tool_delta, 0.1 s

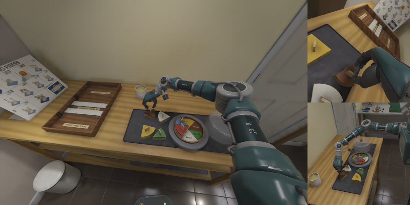R -24 534 483, 0 100 0, -100 0 -2, 25, tips 15 27 124, 23 67 126, 6 67 125, -10 40 66, -21 39 60. Base. Camera 1598, 0 71 70, 100 0 0

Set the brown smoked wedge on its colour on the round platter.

R499500501500499500498t500502500i500499500m500499500r500500500l500500499 B500500500
